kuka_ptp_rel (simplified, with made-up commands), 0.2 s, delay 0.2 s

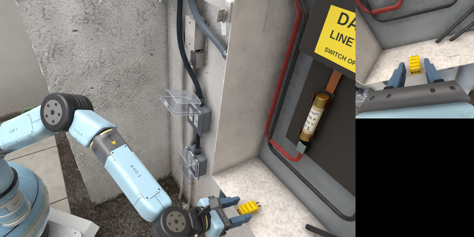R joints -17 57 -45 70 -59 -65 -107, 1131 64 1055, 72 64 -27, 66 -75 0, 49. Camera 1093 -384 1748, -24 72 -65, 95 32 0

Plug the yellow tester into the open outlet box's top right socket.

PTP_REL {A1 -0.01, A2 0.10, A3 0.04, A4 -0.23, A5 0.00, A6 0.15, A7 0.12}
